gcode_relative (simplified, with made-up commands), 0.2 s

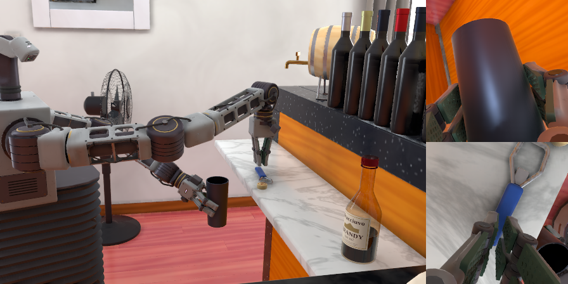R 759 -326 860, 0 0 -100, -95 31 0, 9. L 647 -228 674, 53 -73 -43, 81 58 1, 74. Camera -88 -1406 1290, 50 83 -26, 86 -51 2

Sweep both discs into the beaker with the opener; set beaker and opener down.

T1 G91 G1 X0.1 Y0.0 Z-5.0 A0.0 B0.1 C-2.3 S49.3
T2 G91 G1 X0.0 Y0.0 Z0.0 A0.0 B0.0 C0.0 S64.9
